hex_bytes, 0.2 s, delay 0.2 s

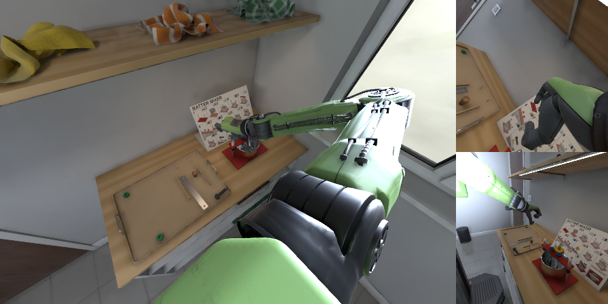R -9 504 483, -18 91 38, -84 -34 41, 26, tips 16 18 106, 16 75 107, 6 44 74, -10 40 66. Base. Head -41 53. Camera 800, 0 80 61, 100 0 0

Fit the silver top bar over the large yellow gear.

90E8207BA838890677BA1800800800800800800800800800800800800800800800800800
